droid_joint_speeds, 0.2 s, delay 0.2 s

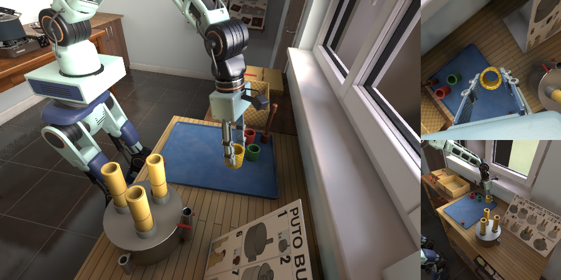R joints 7 47 -22 78 23 47 -17, 639 -229 197, 20 -6 -98, -32 -95 -1, 49. Torso joints 404. Base. Camera 634 -643 586, -12 75 -66, 98 20 6

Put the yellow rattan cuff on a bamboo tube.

[0.12, -0.23, -0.22, 0.05, -0.05, 0.20, 0.26, 0.71, 0.000, 0.000, 0.000, 0.00]
